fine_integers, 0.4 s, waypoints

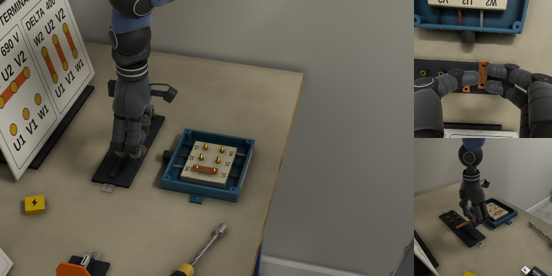R 789 -90 847, 0 0 -100, -43 90 -1, 8, tips 0 -16 158, 15 15 159, -15 15 160. Base. Camera -25 680 1718, 50 -62 -60, -77 -64 2
78874,-8959,84704,-6953,30598,-87,816,0,-1602,15792,1517,1465,15947,-1517,1465,15951,0,0,0

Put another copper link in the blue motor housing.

70536,-15259,85669,-6973,30682,-18,0,0,-1312,15597,1517,1228,15839,-1517,1227,15843,-8,18,4
